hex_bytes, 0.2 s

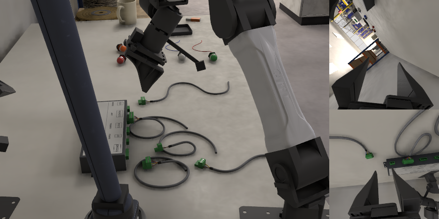R -59 421 900, -55 83 -4, 12 4 -99, 39. L -366 387 758, 16 27 95, -77 63 -5, 75. Camera 1346, -1 48 88, 100 3 0

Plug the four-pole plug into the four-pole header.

8415FA8448097E979279E800800800800800800000
